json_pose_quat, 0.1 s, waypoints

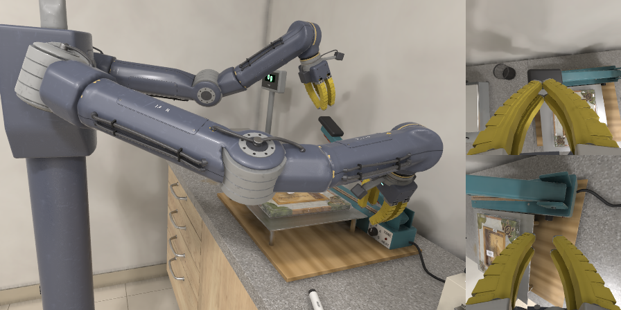R 758 -413 123, 21 47 -86, 3 -88 -48, 30. L 814 -74 333, 50 2 -87, 3 -100 0, 0. Camera 145 -1006 479, 34 89 -29, 94 -33 7
{"right": {"position": [0.758, -0.413, 0.123], "rotation": [0.246, -0.964, 0.010, -0.105], "gripper": 0.030}, "left": {"position": [0.814, -0.074, 0.333], "rotation": [0.005, -0.966, -0.016, -0.258], "gripper": 0.000}}

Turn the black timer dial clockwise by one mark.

{"right": {"position": [0.771, -0.406, 0.088], "rotation": [0.243, -0.964, 0.004, -0.108]}, "left": {"position": [0.814, -0.073, 0.333], "rotation": [0.006, -0.966, -0.017, -0.258]}}
